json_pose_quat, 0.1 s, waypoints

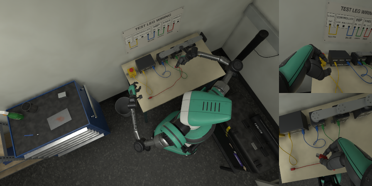R 429 -255 233, -5 74 -67, 51 -56 -65, 1, tips 19 36 124, 16 58 126, 7 45 62, -10 43 56, -22 42 51. L 532 102 202, 14 -76 -63, -95 8 -31, 13, tips 15 -27 124, 15 -67 125, 6 -43 74, -10 -40 66, -22 -39 60. Base. Camera 61 390 1620, 28 -16 -95, -66 -75 -6
{"right": {"position": [0.429, -0.255, 0.233], "rotation": [0.394, -0.879, -0.253, -0.086], "gripper": 0.001, "thumb": [0.019, 0.036, 0.124], "index": [0.016, 0.058, 0.126], "middle": [0.007, 0.045, 0.062], "ring": [-0.010, 0.043, 0.056], "little": [-0.022, 0.042, 0.051]}, "left": {"position": [0.532, 0.102, 0.202], "rotation": [0.201, 0.563, -0.707, 0.377], "gripper": 0.013, "thumb": [0.015, -0.027, 0.124], "index": [0.015, -0.067, 0.125], "middle": [0.006, -0.043, 0.074], "ring": [-0.010, -0.040, 0.066], "little": [-0.022, -0.039, 0.060]}, "base": [0.000, 0.000, 0.000]}

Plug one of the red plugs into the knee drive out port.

{"right": {"position": [0.429, -0.255, 0.232], "rotation": [0.394, -0.879, -0.254, -0.086], "gripper": 0.000, "thumb": [0.020, 0.047, 0.120], "index": [0.017, 0.047, 0.122], "middle": [0.007, 0.045, 0.063], "little": [-0.021, 0.042, 0.051]}, "left": {"position": [0.532, 0.101, 0.202], "rotation": [0.201, 0.564, -0.706, 0.378], "index": [0.015, -0.066, 0.125], "middle": [0.006, -0.044, 0.074], "little": [-0.021, -0.039, 0.060]}}
